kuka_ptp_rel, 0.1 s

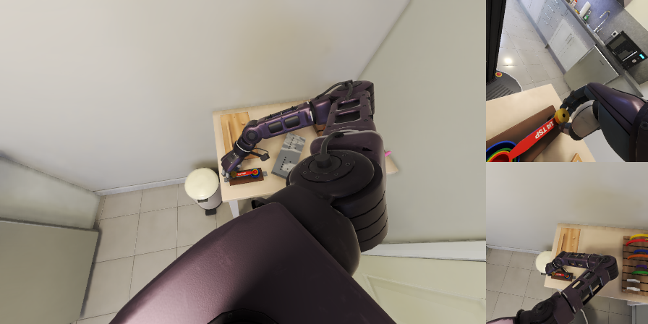R joints 48 71 -87 115 93 -36 -55, 326 -185 44, 0 0 -100, 10 100 0, 15, tips 7 25 103, 21 54 105, 5 51 104, -8 36 47, -18 35 43. Torso joints 784. Base. Head -40 62. Camera 101 -45 628, 36 -30 -88, -65 -76 0

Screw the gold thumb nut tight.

PTP_REL {A1 -1.36, A2 0.73, A3 0.38, A4 1.50, A5 -7.40, A6 2.23, A7 10.36}
GRIP(0.0)
SET_thumb({thumb_x 1.6, thumb_y 0.0, thumb_z 0.0})
